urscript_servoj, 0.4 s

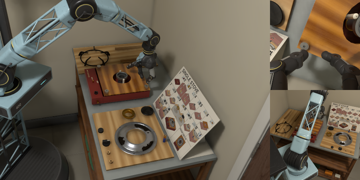R joints -31 46 18 86 -16 51 -96, 621 513 128, 0 0 -100, -86 51 0, 30, tips 0 -28 176, 30 125 157, 0 26 178, -30 124 157. Torso joints 483. Base. Camera 999 -851 1247, -23 72 -65, 93 37 8
servoj([-0.5418, 0.7970, 0.3075, 1.4974, -0.2862, 0.8913, -1.6677])
rq_move(204)
set_thumb([0.000, -0.028, 0.176])
set_index([0.030, 0.125, 0.157])
set_middle([0.000, 0.026, 0.178])
set_ring([-0.030, 0.124, 0.157])
set_torso([0.483])
set_base([0.000, 0.000, 0.0000])

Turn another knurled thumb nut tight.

servoj([-0.3914, 0.8263, 0.4798, 1.5056, -0.4462, 0.9171, -2.2953])
set_thumb([0.000, -0.029, 0.176])
set_middle([0.000, 0.026, 0.179])
set_ring([-0.030, 0.125, 0.157])
